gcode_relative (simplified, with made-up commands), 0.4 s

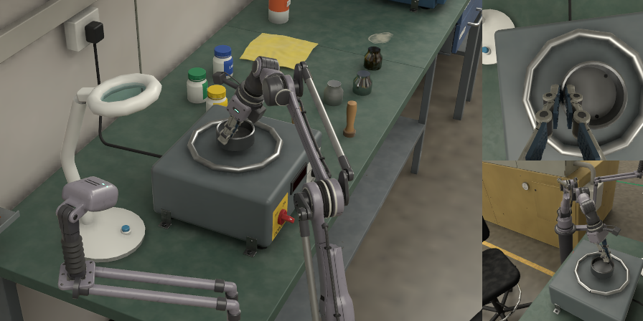R 591 173 1180, 27 35 -90, 77 -64 -2, 7. Camera -1029 309 2249, 81 -9 -58, -10 -99 0

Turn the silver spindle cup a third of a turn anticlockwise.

G91 G1 X-5.5 Y-12.4 Z0.1 A0.1 B-0.1 C18.0 S0.0
